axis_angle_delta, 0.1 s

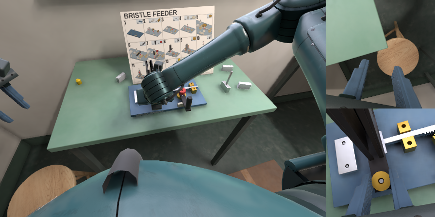R 480 -61 860, 59 -3 -81, -5 -100 0, 26. L 401 300 981, 0 0 -100, -86 51 0, 36. Base. Head -12 50. Camera 105 -16 1256, 63 -13 -77, -21 -98 0

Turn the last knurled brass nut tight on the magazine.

right position: 0.0 0.2 0.1; rotation: 0.05 -0.02 -1.00 10.1; gripper: 0.0
left position: 0.0 0.0 0.0
base: 0.0 0.0 0.0
